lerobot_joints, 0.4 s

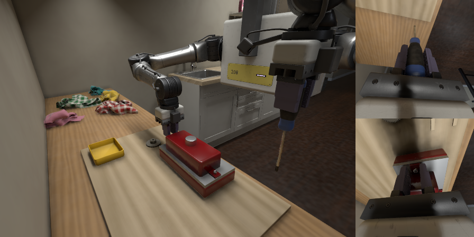R joints 80 31 -96 116 77 -84 -3, 426 -83 104, 0 0 -100, -100 3 0, 22. L joints 94 65 -75 123 102 -104 149, 407 303 317, 0 0 -100, -100 3 0, 29. Torso joints 383. Base. Camera 761 436 427, -53 -75 -40, -80 59 -3
{"right_j1.pos": 79.8, "right_j2.pos": 31.2, "right_j3.pos": -95.7, "right_j4.pos": 115.8, "right_j5.pos": 77.0, "right_j6.pos": -84.2, "right_j7.pos": -2.6, "right_grip.pos": 23, "left_j1.pos": 94.2, "left_j2.pos": 64.8, "left_j3.pos": -75.1, "left_j4.pos": 123.5, "left_j5.pos": 102.1, "left_j6.pos": -104.4, "left_j7.pos": 148.7, "left_grip.pos": 31, "t1.pos": 383.0, "forward.pos": 0.0, "left.pos": 0.0, "turn_left.pos": 0.0}

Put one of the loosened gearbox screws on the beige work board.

{"right_j1.pos": 77.9, "right_j2.pos": 30.8, "right_j3.pos": -96.8, "right_j4.pos": 114.5, "right_j5.pos": 74.7, "right_j6.pos": -82.9, "right_j7.pos": -3.0, "right_grip.pos": 23, "left_j1.pos": 94.3, "left_j2.pos": 64.8, "left_j3.pos": -75.1, "left_j4.pos": 123.4, "left_j5.pos": 102.1, "left_j6.pos": -104.5, "left_j7.pos": 148.7, "left_grip.pos": 0, "t1.pos": 383.0, "forward.pos": 0.0, "left.pos": -0.2, "turn_left.pos": 0.0}
